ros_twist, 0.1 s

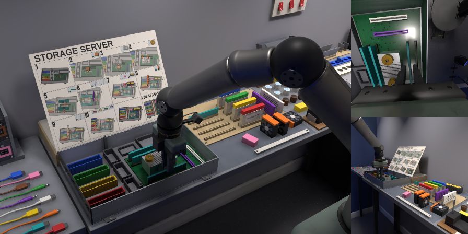R 489 328 55, 1 0 -100, -100 0 -1, 18. Camera -227 790 825, 68 -46 -57, -53 -85 4

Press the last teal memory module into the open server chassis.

twist: {linear: {x: 0.064, y: -0.080, z: 0.153}, angular: {x: 0.00, y: 0.00, z: 0.00}}
gripper: {position: 0.018}
